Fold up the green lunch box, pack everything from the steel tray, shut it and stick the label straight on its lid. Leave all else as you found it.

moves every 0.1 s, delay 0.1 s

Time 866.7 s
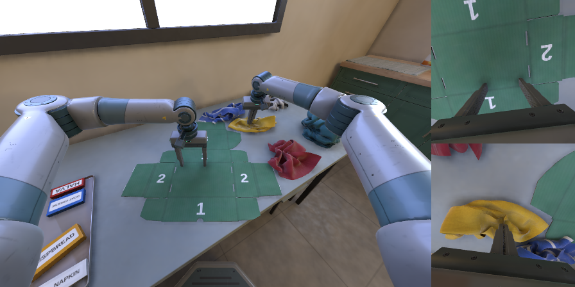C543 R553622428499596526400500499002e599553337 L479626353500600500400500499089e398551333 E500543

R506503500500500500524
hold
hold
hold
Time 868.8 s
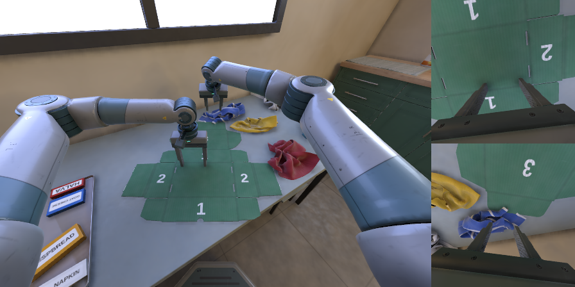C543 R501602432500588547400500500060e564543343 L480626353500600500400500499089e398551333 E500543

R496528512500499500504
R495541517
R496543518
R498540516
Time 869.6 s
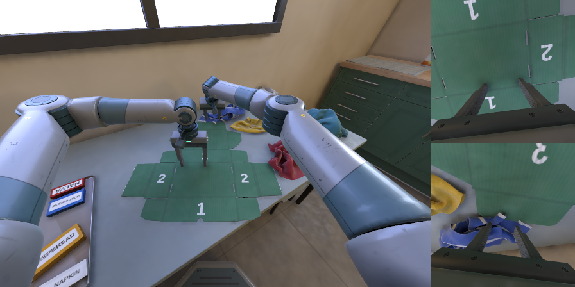C543 R499623441500589546400500499064e553556343 L480626353500600500400500499089e398551333 E500543

R501505501
hold
hold
hold
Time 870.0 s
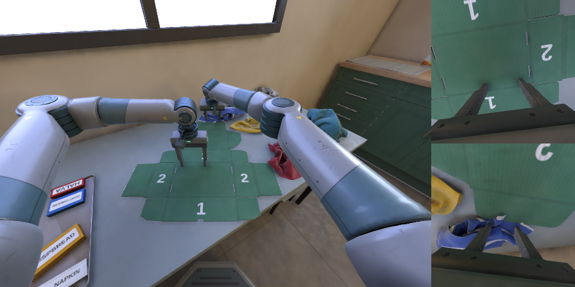C543 R500625442499589547400500499064e551558342 L480626353500600500400500499089e398552333 E500543

R501500499501501500497
R501500499500500500497
R500500499500500501497
R500500499500500501500
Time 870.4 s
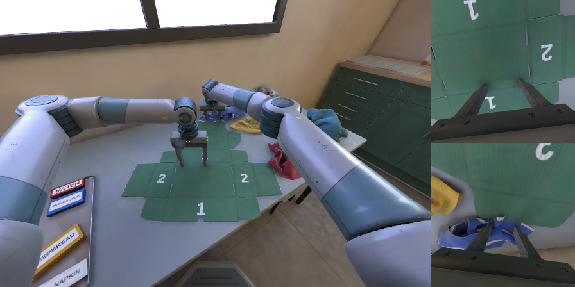C543 R500625442500588547400501499061e551558342 L480626353500600500400500499089e398551333 E500543

R500500499500500501497
hold
R501500499500500500497
hold
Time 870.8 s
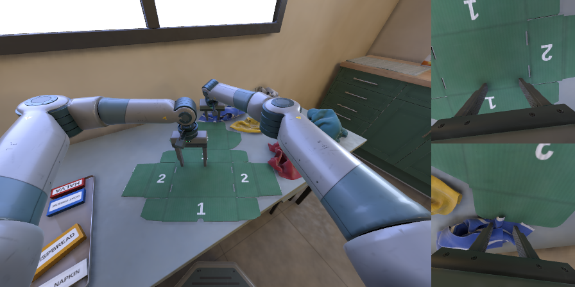C543 R500625442500588547400500499053e551558342 L480626353500600500400500499089e398551333 E500543

R500500499500500500497
hold
R500500499500500501497
hold
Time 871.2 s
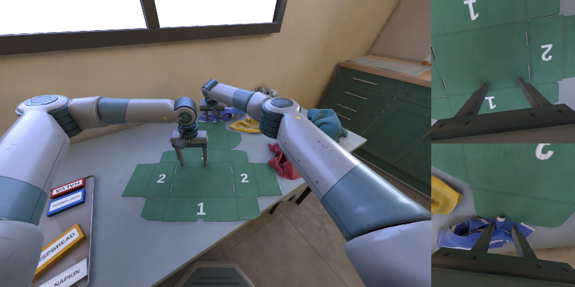C543 R499625442500588547400501499047e550558342 L480626353500600500400500499089e398551333 E500543

R501500499500500501497
hold
R500500499500500500497
hold
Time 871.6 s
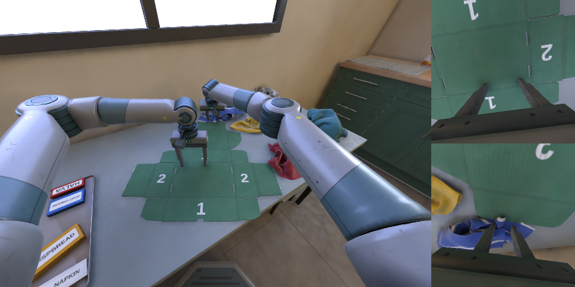C543 R500625442500588547400500499041e551558342 L480626353500600500400500499089e398551333 E500543

R500500498500500500497
hold
R501500499500500501497
hold
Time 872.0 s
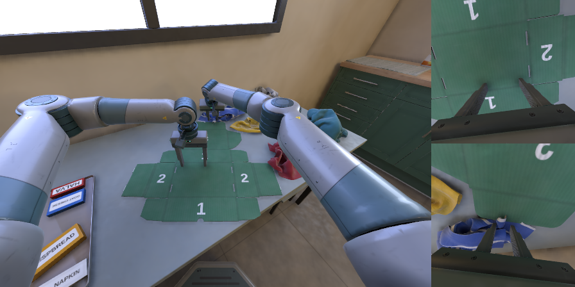C543 R499625442500588547400501499038e551558342 L480626353500600500400500499089e398551333 E500543

R501500499500500501497
hold
R500500499500500500497
hold
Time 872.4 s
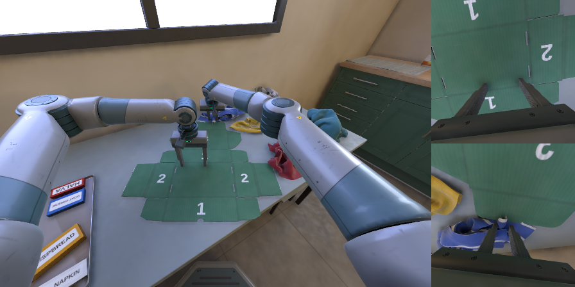C543 R500625442500588547400500499030e551558342 L480626353500600500400500499089e398551333 E500543

R500500499500500500497
hold
R501500499500500501497
hold
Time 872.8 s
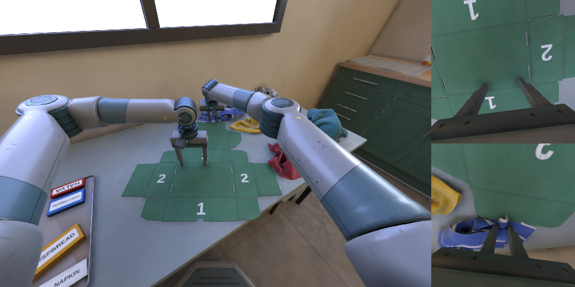C543 R500625442500588547400501499024e551558342 L480626353500600500400500499089e398551333 E500543

R500500499500500501497
hold
R500500499500500500497
hold
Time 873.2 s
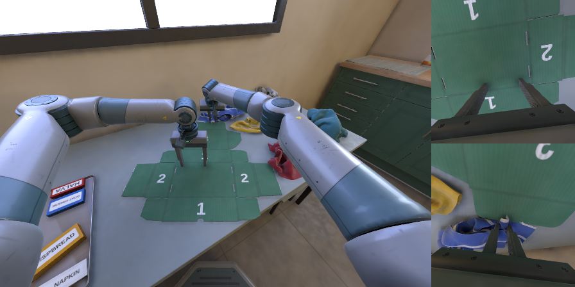C543 R499625442500588547400500499018e551558342 L480626353500600500400500499089e398551333 E500543

R501500498500500500497
hold
R501500499500500501497
hold
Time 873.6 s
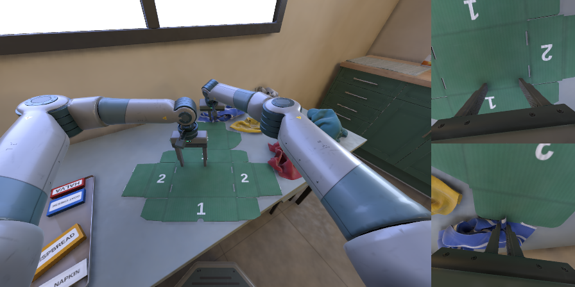C543 R500625442500588547400501499013e551558342 L480626353500600500400500499089e398551333 E500543

R500500499500500501497
hold
R501500499500500500497
R501500499
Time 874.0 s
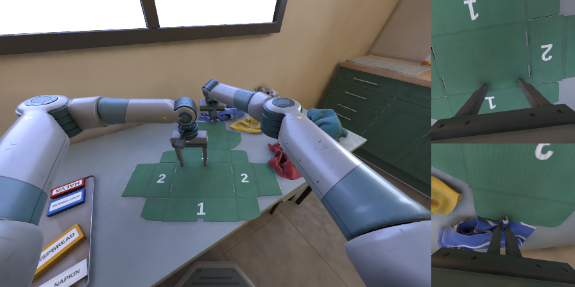C543 R499625442499588547400500499006e551558342 L480626353500600500400500499089e398551333 E500543

R501500499499500500497
hold
hold
R501500499500500500500
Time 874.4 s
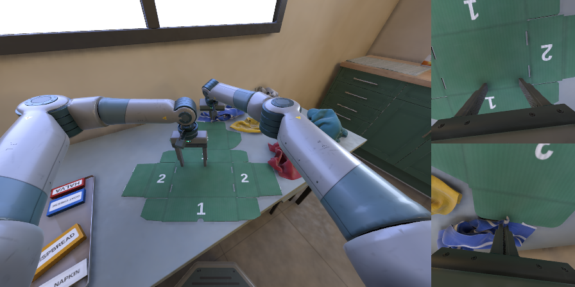C543 R499624442500588547400500499002e551558342 L480626353500600500400500499089e398551333 E500543

hold
R501500499500500500506
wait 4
R503497503502500500500
R506495509504500500500
R512494515507500500500
R519494519508500500500
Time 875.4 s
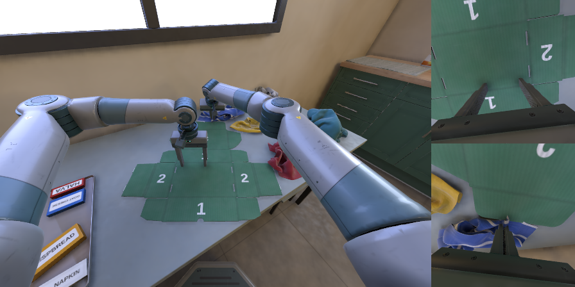C543 R500624443500588548400500499003e551558342 L480626353500600500400500499089e398551333 E500543

R525496518507500501500
R529498515505500501500
R531501510
R528502505
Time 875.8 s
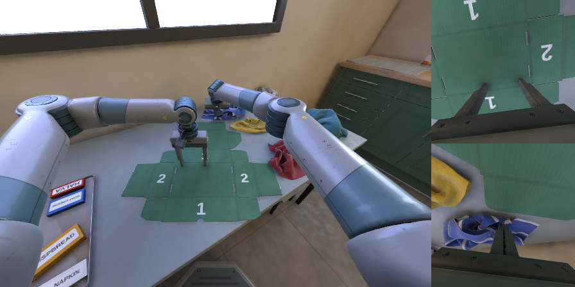C543 R507623449499584555400500499002e556558343 L480626353500600500400500499089e398551333 E500543

R520502502
hold
hold
hold
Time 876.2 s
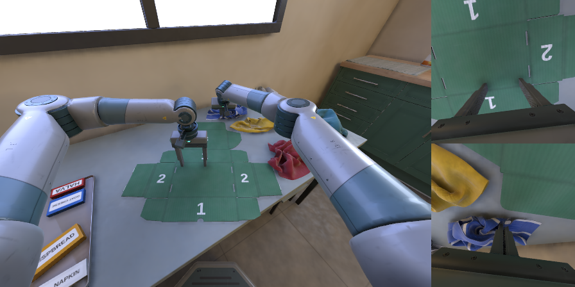C543 R514623451499583556400500499002e562558343 L480626353500600500400500499089e398551333 E500543

hold
R500499498500500500523
hold
hold
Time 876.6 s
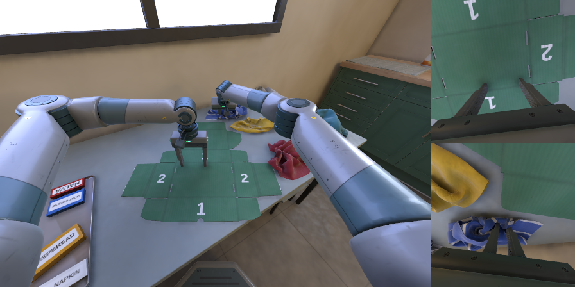C543 R514624451499583556400500499020e562558343 L480626353500600500400500499089e398551333 E500543

R501499499
R502488492499500500500
R503468479496500500500
R507452464493502500500
R515449451491504501503
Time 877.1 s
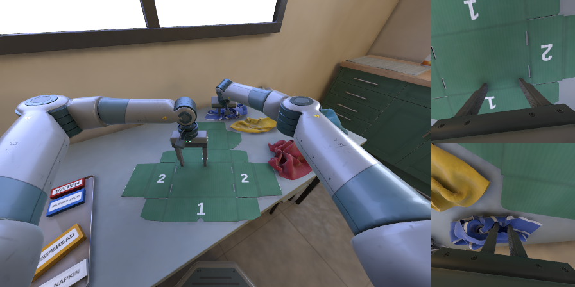C543 R514620449499584555400500499025e565556343 L480626353500600500400500499089e398551333 E500543

R524456443489508501505
R533467437486511502500
R538475434485514502500
R541480432484516502500
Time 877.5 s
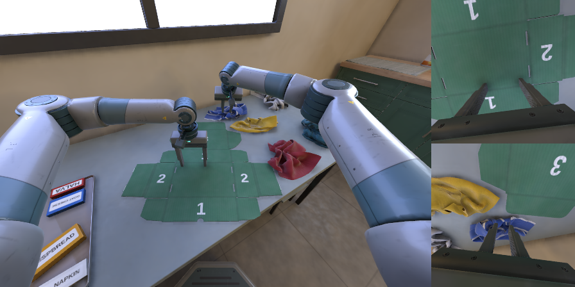C543 R521605432502589545400499507030e581544342 L480626353500600500400500499089e398551333 E500543

R542482431484516502505
R542484431484516503500
R542488431485517503500
R542493431487518504500
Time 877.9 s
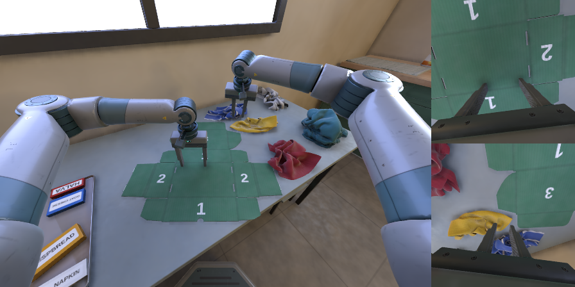C543 R534598409506595529403498525035e597538337 L480626353500600500400500499089e398551333 E500543

R542498431488519504500
R542502431490520505500
R542505431490520505503
R541507432490521505500
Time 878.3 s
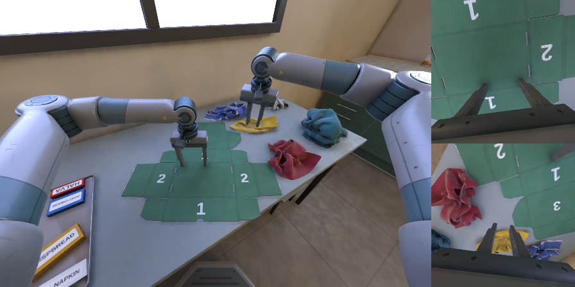C543 R548597386506599515411498545035e615537329 L480626353500600500400500499089e398552333 E500543

R541508432490521505500
R540508432490521505500
R534507443492517504500
R521504464
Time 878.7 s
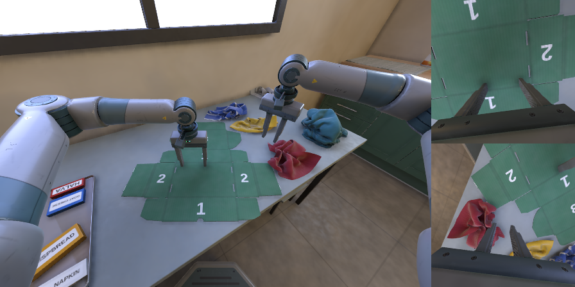C543 R562599364502600505424498565038e633540317 L480626353500600500400500499089e398552333 E500543

hold
hold
hold
hold
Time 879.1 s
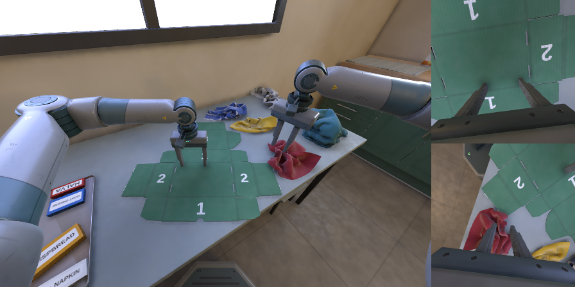C543 R567600355500600501430500571038e640542311 L479626354500600500400500499089e398552333 E500543

hold
hold
R499499500
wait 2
R499519498500500500520e501507500
R499539496500500500521e502516500
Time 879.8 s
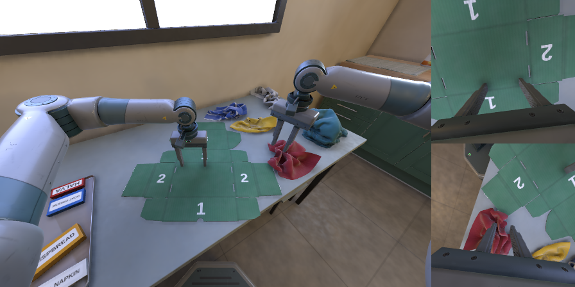C543 R567600355500600500430500571038e639542311 L479626353500600500400500499089e398552333 E500543

R499556495
R499558497
R500547498
R500533499
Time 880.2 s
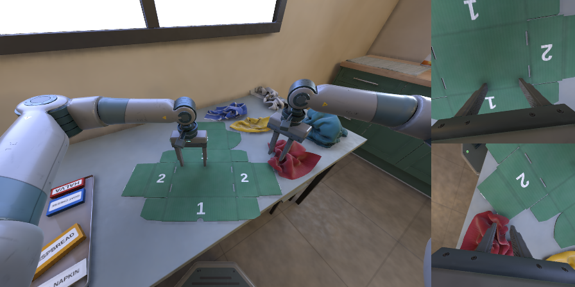C543 R567615354500600500430500572043e640548311 L479626353500600500400500499089e397551333 E500543

R500518499
hold
hold
hold
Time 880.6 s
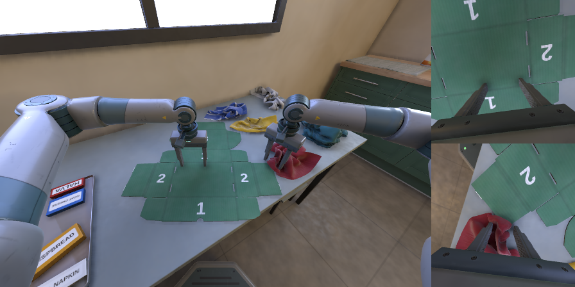C543 R567624354500600500430500571059e640553311 L479626353500600500400500499089e397551333 E500543

R500499500500500500497
R500499500500500500497
R500499500500500500497
hold
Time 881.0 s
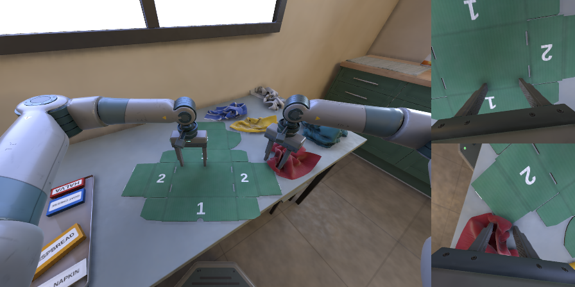C543 R567624354500600500430500571056e640553311 L479626353500600500400500499089e398551333 E500543

R499499499500500500497
hold
R499500499500500500497
hold
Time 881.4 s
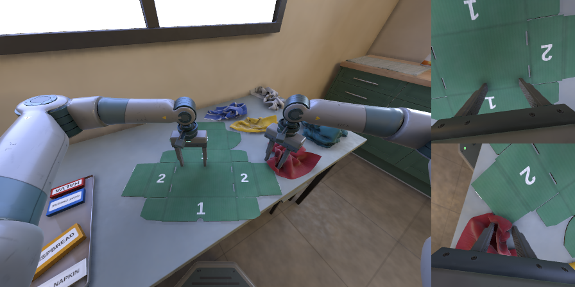C543 R567624354500600500430500572050e640553311 L479626353500600500400500499089e398551333 E500543

R500500500500500500497
hold
R500499500500500500497
hold
